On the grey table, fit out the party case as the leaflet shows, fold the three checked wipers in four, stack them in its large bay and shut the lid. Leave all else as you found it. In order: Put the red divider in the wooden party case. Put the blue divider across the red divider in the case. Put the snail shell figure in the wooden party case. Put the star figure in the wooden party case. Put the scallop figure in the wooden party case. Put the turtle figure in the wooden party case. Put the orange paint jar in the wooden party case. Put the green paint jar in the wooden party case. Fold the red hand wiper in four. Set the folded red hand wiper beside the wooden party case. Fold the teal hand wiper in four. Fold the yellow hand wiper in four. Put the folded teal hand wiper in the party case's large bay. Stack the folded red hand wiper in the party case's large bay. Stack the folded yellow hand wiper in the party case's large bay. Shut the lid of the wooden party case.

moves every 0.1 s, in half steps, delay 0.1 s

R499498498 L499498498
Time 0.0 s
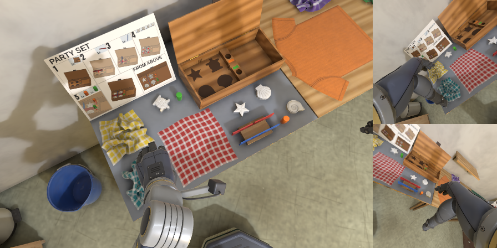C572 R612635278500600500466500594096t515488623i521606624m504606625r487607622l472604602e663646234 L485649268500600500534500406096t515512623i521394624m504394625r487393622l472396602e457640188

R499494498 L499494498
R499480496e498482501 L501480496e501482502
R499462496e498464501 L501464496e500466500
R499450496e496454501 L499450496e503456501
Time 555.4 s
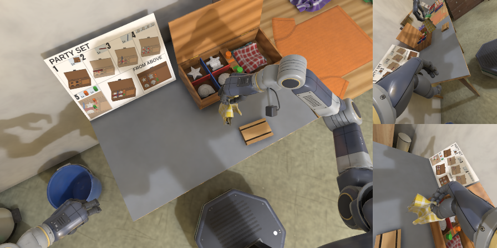C572 R535680331495600501402495521000t516541622i523557624m506556623r490543556l478542551e624677315 L423692239509599510431513429029t514475624i524431625m507431625r490460566l479461559e450671169

hold
hold
hold
hold
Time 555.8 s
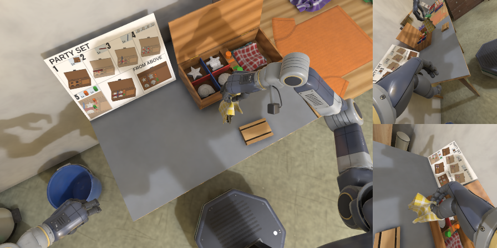C572 R536680332495600501403495522000t516541622i523557624m506556623r490543556l478542551e624677315 L423692239509599510431514428029t514475624i524431625m507431625r490460566l479461559e450671169

R504498499
hold
hold
hold
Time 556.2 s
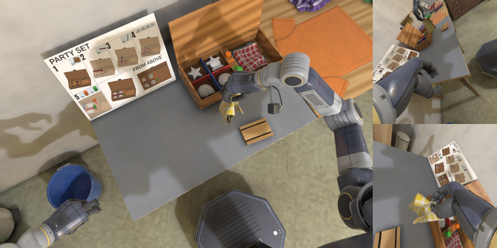C572 R536680332495600501403495522000t516541622i523557624m506556623r490543556l478542551e624677315 L423692239509599510431513429029t514475624i524431625m507431625r490460566l479461559e450671169

hold
hold
R511498509500506500500
R522498524500512500500
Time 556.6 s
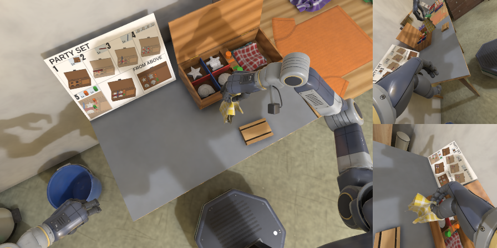C572 R536680332495600501403495522000t516541622i523557624m506556623r490543556l478542551e624677315 L423692239509599510431513429029t514475624i524431625m507431625r490460566l479461559e450671169

R536496539500518500500
R545496549500522500500
R548494552500522500500
R549494554500522500500e526492496
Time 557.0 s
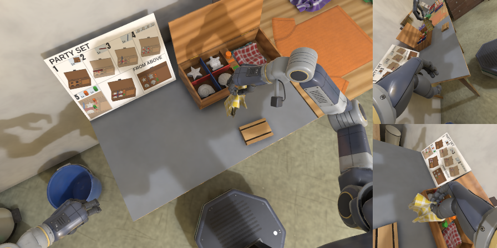C572 R544680341496600501407496536000t516541622i523557624m506556623r490543556l478542551e629677314 L423692239509599510431514429029t514475624i524431625m507431625r490460566l479461559e450671169

R549494554499524498500e526490496
R548496552501524497500e522488497
R548496552502524499500
R548494552500524500500
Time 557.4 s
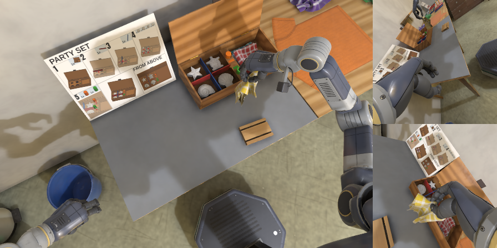C572 R553679352497600502413496550000t516541622i523557624m506556623r490543556l478542551e634675313 L423692239509599510431513429029t514475624i524431625m507431625r490460566l479461559e450671169

R547494554500524500500
R547496554500522500500
R543498556499522498500
R537498557499524498500
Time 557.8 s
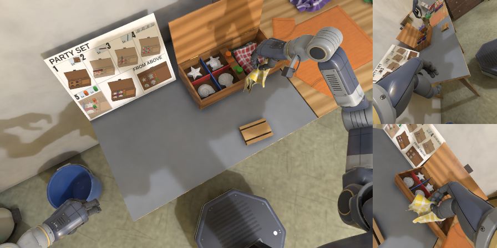C572 R563678364497600502423497564000t516541622i523557624m506556623r490543556l478542551e637674313 L423692239509599510431513429029t514475624i524431625m507431625r490460566l479461559e450671169

R532500561499524498500e499480504
R528502562499522498500e494480506
R529504564499522498500e490480507
R528504562499522498500
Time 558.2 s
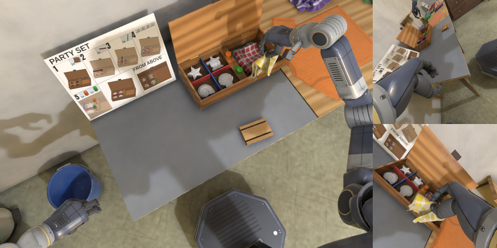C572 R570678377499600501436499577000t516541622i523557624m506556623r490543556l478542551e636670314 L423692239509599510431513428029t514475624i524431625m507431625r490460566l479461559e450671169

R526502557499520498500
R522502548500516500500
R516500537502512499500
R512500525502510499500
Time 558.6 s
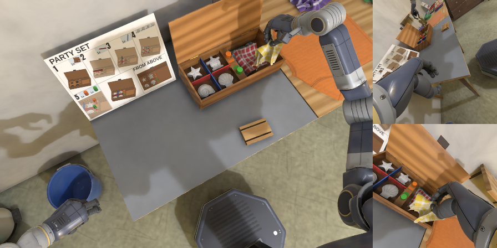C572 R575679390500600500448500585000t516541622i523557624m506556623r490543556l478542551e633666316 L423692239509599510431513428029t514475624i524431625m507431625r490460566l479461559e450671169

R506508511499506498500
R503516503
R502526499497500499500
R502534499
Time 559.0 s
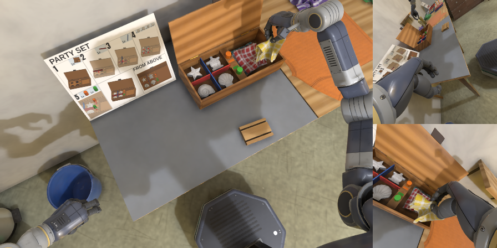C572 R576681394501600499452501588000t516541622i523557624m506556623r490543556l478542551e631665316 L423692239509599510431513429029t514475624i524431625m507431625r490460566l479461559e450671169

R502538499496500499500
R502538499495500497500
R500538500494500496500
R500536500492500494500
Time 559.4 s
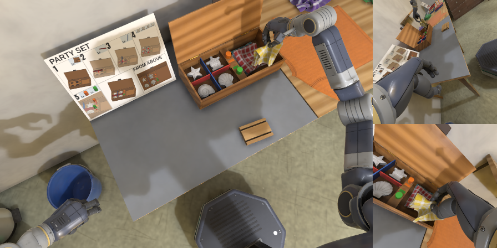C572 R576689394502600496452504587000t516541622i523557624m506556623r490543556l478542551e631669316 L423692239509599510431513429029t514475624i524431625m507431625r490460566l479461559e450671169

R499534503490500495500
R496532508492500496500e481492506
R492524515
R488516523
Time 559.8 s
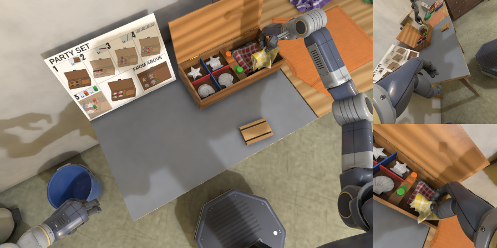C572 R576697395506599490452512587000t516541622i523557624m506556623r490543556l478542551e627669317 L423692239509599510431513428029t514475624i524431625m507431625r490460566l479461559e450671169

R486514528503500503500
R486514528506500504500
R487518525510500505500
R488520523512500505500
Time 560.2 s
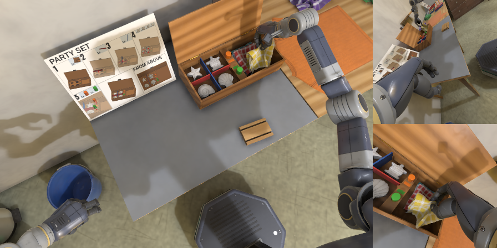C572 R573701400505600491452510587000t516541622i523557624m506556623r490543556l478542551e622668318 L423692239509599510431513428029t514475624i524431625m507431625r490460566l479461559e450671169

R490520520510500505500
R493518517510500505500
R495514512508500504500
R498508507506500504500
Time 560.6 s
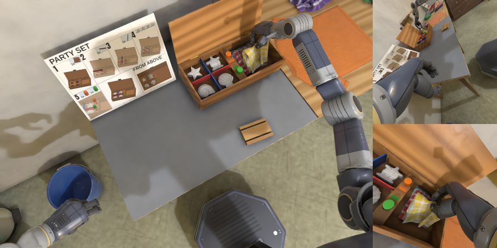C572 R570705406501600499452502587000t516541622i523557624m506556623r490543556l478542551e620671318 L423692239509599510431513429029t514475624i524431625m507431625r490460566l479461559e450671169

R499504503
hold
hold
hold
R500504500504500501500
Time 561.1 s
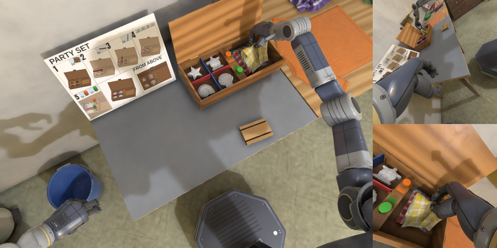C572 R569707407499600501452499587000t516541622i523557624m506556623r490543556l478542551e620672317 L423692239509599510431513429029t514475624i524431625m507431625r490460566l479461559e450671169

R497508505507500502500
R495516510508500506500
R491518511511500507500
R493522511513500506500
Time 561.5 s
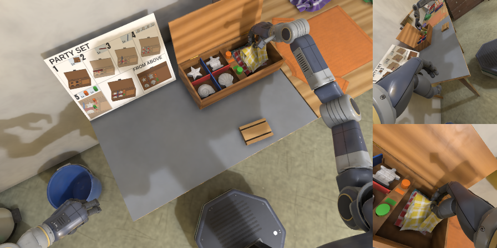C572 R568709409497600505452494587000t516541622i523557624m506556623r490543556l478542551e620674317 L423692239509599510431513429029t514475624i524431625m507431625r490460566l479461559e450671169

R494522513515500508500
R493524511515500508500
R494524508513500508500
R496524508513502508500
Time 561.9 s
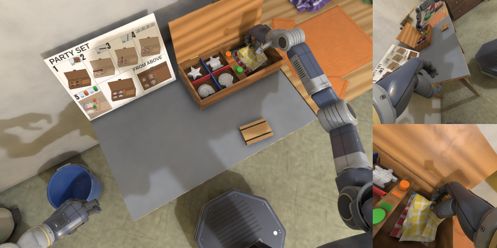C572 R566714412492599515452483586000t516541622i523557624m506556623r490543556l478542551e621680315 L423692239509599510431513429029t514475624i524431625m507431625r490460566l479461559e450671169

R496526508515502508500
R496524506515502508500
R497520503513502506500
R499516503508500506500
